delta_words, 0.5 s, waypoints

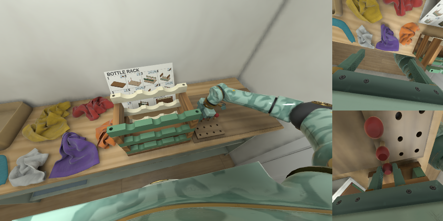R 190 567 374, -29 95 -6, 20 0 -98, 25. L -530 177 241, 0 100 0, 98 0 20, 110. Base. Camera 647, 0 80 61, 100 0 0

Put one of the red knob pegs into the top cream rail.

R up 13 away 1 tipaway 0 close 25 L right 0 B500500500
